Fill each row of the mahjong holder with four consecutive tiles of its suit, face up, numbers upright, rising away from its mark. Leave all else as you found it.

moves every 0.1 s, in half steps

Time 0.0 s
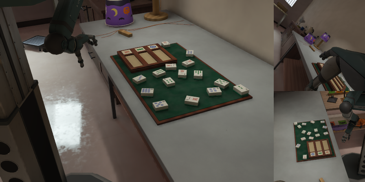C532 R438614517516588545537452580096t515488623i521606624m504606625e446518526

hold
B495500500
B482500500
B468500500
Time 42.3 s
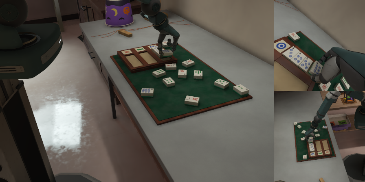C532 R524620525484599504593514534026t515518624i515573626m506544563e459496484

R498512507
R497510503
R499512501500500500500
R503508500
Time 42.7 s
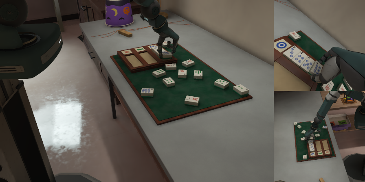C532 R524623526484599505593513533026t515518624i515573626m506544563e460497485

R504504502500500497500
R499504499508500485500
R493508495515500475500
R492508497511500482500
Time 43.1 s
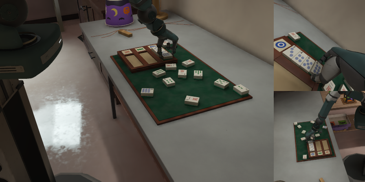C532 R524625526494599511594502534026t515518624i515573625m506544563e460497485

R494506500505500493500
R499504501
hold
hold
R500500500t501506499i500495499
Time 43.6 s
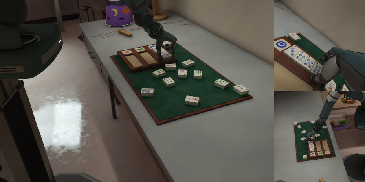C532 R524625527497599512594499534026t515518624i515573625m506544563e461498485

R500498500t499500500i500499500
Rt500498500i500502500
R500496500t500496500i500504500
R501488499t500495500i500507500m500499503
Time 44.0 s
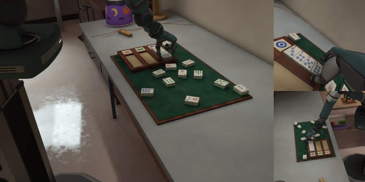C532 R524625527497599512594499534030t515515624i515576626m506544563e460498485

R503476494500502503500t500496500m500500506
R515468478500510506500t500499500i500503500m500499507
R533468456501518510500t500502500i500499500m500500508
R554478428502530514500t500506500i500495500
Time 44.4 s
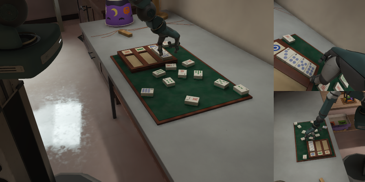C532 R527619522494599513596502527034t515513624i515580626m506543571e459494481

R570492405504538519500
R579500391503544521500
R582502386505544523500t501507499i501493499m500500498
R575506395504540519500t500501500i500497500m500500501
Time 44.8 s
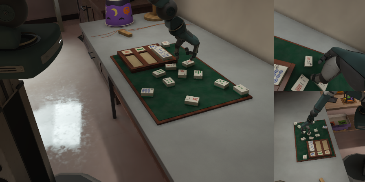C532 R542618501484597520598517497025t515519624i515575625m506544573e466497471

R561514410504534516500i500501500
R542518439502522511500
R523516465501510504500
R508510485500504500500
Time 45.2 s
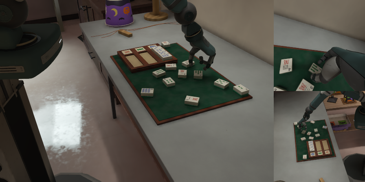C532 R552621488479595525595526480026t515519624i515575625m506544574e472504465

R500506494
R501502499
hold
hold
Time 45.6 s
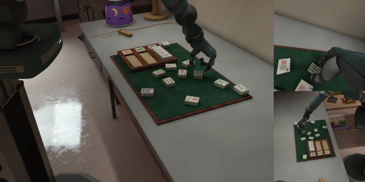C532 R552622488479595525594526480026t515519624i515575625m506544574e472504465

hold
R500514500
R501528499
R501534499
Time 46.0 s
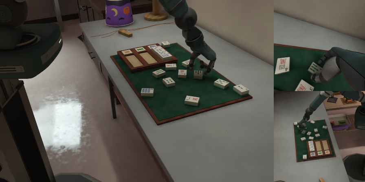C532 R552626488479595525594526480026t515519624i515575625m506544575e473506465

R500530500t500505500i500495500
R500518500
R500508500i500495500
Rt500504500i500495500
R497502500t500499500i500499500
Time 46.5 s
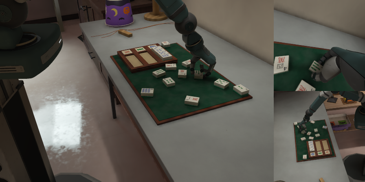C532 R552629488480595525595526480020t515523624i515571626m506544574e475509465

Rt500503499i500496499m500500499
R499500501t500507498i501492498m500500497
R496486504499494501500t501511498i501490498
R488470511494484503500m500500497
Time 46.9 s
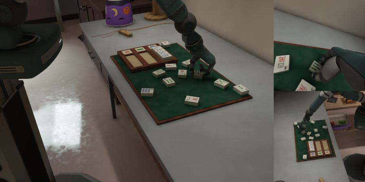C532 R552628488479595524595526481018t515524624i515569625m507544572e474508466

R472450526486464505500t501508499i501492499m500500497
R456440544478444509500t500504500i500495499m500500497
R440446556474426513500t500503500m500500497
R430462565473414515500t500505499i501494499m500500497
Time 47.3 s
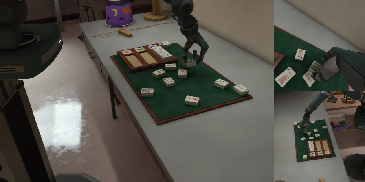C532 R544619493470595505595529507018t515524624i515570625m507544569e468500470

R425480569474408513500t500507499i501494499m500500497
R422494569474404513500t500508498i501493498m500500497
R421502568477402513500t501509498i501491498m500500497
R421502568478402515500t501510498i501490498m500501498
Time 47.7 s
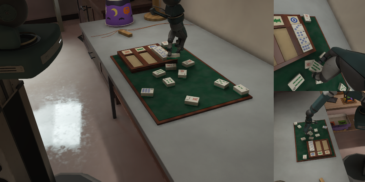C532 R527615507475589461562546564018t515524624i515569625m507544565e463497479

R418502565481400515500t501509498m500501498
R418504562484402515500
R426512555487412515500
R439520546490426512500
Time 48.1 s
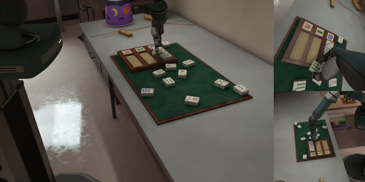C532 R511616519502581441503559581018t515525624i515569625m507545563e458498490

R461524528494452508500
R480522513497474506500t500505499i501493498
R493514504t500502500i501496499m500500501
R499506501m500500502
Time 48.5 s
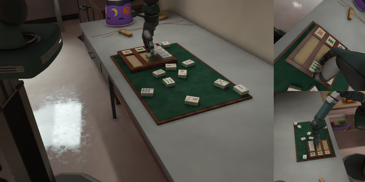C532 R506620523513579441481561577019t515524624i515569625m507545563e457500494

Rt500504499m500499503
hold
hold
R500512497
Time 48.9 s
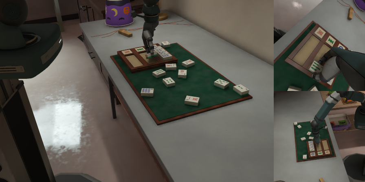C532 R506620524513579441481561577018t515523624i516570625m507544566e457500494

R500520497
R497516497
R497508500499500501500
R501506501491500511500
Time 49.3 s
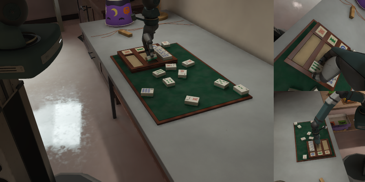C532 R505623523512579440481561577018t515523624i516570625m507544566e458502495

R507508505485500522500
R507510505487500518500
R504506502
Rt501507499i500496499m500500501
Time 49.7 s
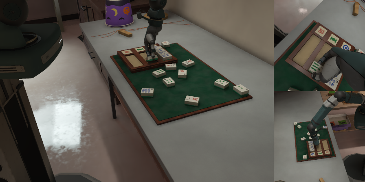C532 R506625524504575434474565572019t515523624i516569625m507544566e461510497

Rt501508499i500495499m500501500
R500502500m500501499
Rt501508499i500493499m500501498
Rt501507499i500495499
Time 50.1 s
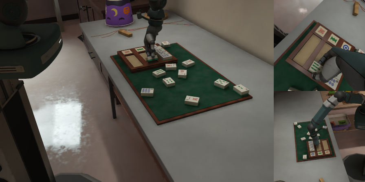C532 R506625524504575434474565572018t515523624i516568625m507545565e461510497

R500500500t500502500i500498500m500499500
Rt500499500i501501500m500499501
Rt500497500i501504500
R500498500i500504500m500500501
